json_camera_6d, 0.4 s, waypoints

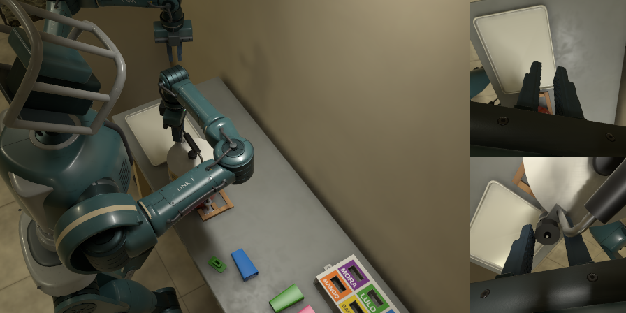R -161 -69 1330, -4 60 80, -18 78 -59, 32. L -186 -311 1437, -4 60 80, 99 -9 12, 16. Base. Camera 1214, 4 -60 -80
{"right": {"position": [-0.161, -0.069, 1.330], "rotation": [0.982, 0.173, -0.077, -0.184, 0.783, -0.594], "gripper": 0.032}, "left": {"position": [-0.186, -0.311, 1.437], "rotation": [-0.143, -0.794, 0.591, 0.989, -0.088, 0.121], "gripper": 0.016}, "base": [0.000, 0.000, 0.000]}

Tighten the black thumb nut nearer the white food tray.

{"right": {"position": [-0.162, -0.070, 1.330], "rotation": [0.532, 0.691, -0.490, -0.846, 0.407, -0.345], "gripper": 0.019}, "left": {"position": [-0.186, -0.310, 1.436], "rotation": [-0.144, -0.795, 0.589, 0.988, -0.086, 0.126], "gripper": 0.016}, "base": [0.000, 0.000, 0.000]}
